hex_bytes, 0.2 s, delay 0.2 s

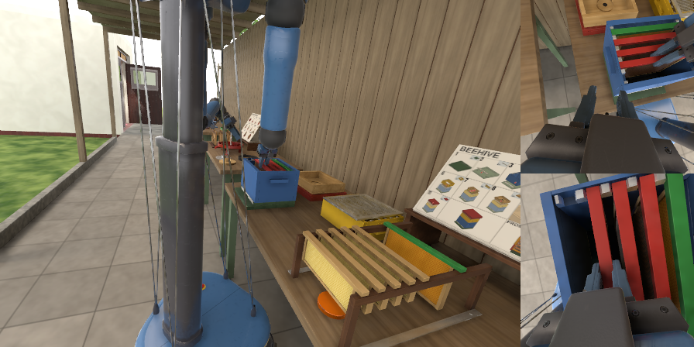R 44 332 1262, -14 91 39, 94 0 33, 19. L -110 216 1419, 64 77 -2, -4 0 -100, 36. Base. Camera 1227, 3 29 96, 100 -9 0

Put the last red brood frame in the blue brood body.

800800800800800800A208008008008008008009E2800800800
